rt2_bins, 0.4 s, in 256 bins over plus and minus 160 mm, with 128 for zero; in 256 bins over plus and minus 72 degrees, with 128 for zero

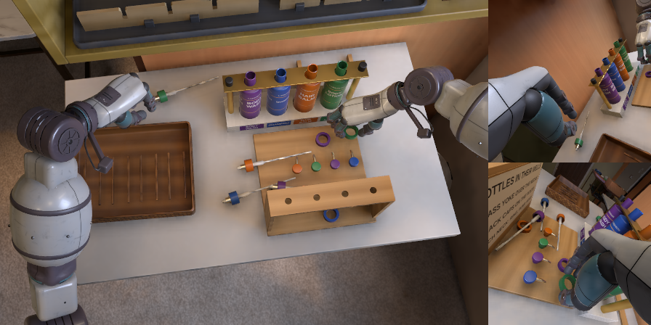R 712 -256 71, 1 3 -100, 19 98 3, 34, tips 21 28 154, 30 80 155, 6 84 154. L 743 234 269, 23 -21 -95, -71 63 -31, 0, tips 20 -41 151, 28 -66 156, 9 -56 77. Base. Camera 263 77 1195, 33 -4 -94, -13 -99 0

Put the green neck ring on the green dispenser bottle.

0 143 134 197 128 127 105 223 129 138 126 128 121 126 128 125 127 128 128 128 128 128 128 254 131 105 120 132 151 117 128 128 127 128 128 128
